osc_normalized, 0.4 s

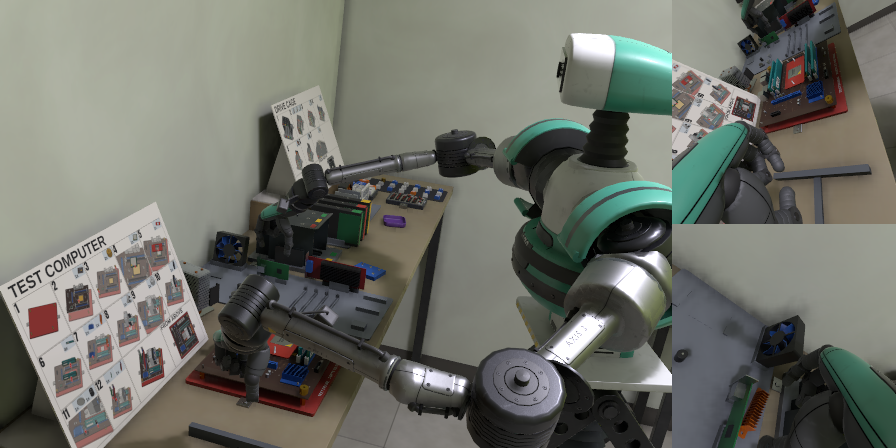R 564 -502 906, -6 -13 -99, 88 -48 1, 39, tips 15 10 125, 15 84 126, 6 44 74, -10 40 66, -21 39 60. L 526 194 966, 0 0 -100, -18 98 0, 8, tips 18 -30 107, 18 -64 108, 7 -44 74, -10 -41 66, -22 -39 60. Base. Camera 434 1057 1565, -1 -94 -35, -99 -3 10

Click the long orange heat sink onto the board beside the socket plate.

[0.014, -0.063, -0.141, 0.007, -0.003, -0.005, 0.19, 0.000, 0.000, 0.000, 0.000, 0.000, 0.000, 0.000, 0.000, 0.000, 0.000, 0.000, 0.000, 0.000, 0.000, 0.000, 0.000, 0.000, 0.000, 0.000, 0.000, 0.000, 0.84, 0.000, 0.000, 0.000, 0.000, 0.000, 0.000, 0.000, 0.000, 0.000, 0.000, 0.000, 0.000, 0.000, 0.000, 0.000, 0.000, 0.000, 0.000]
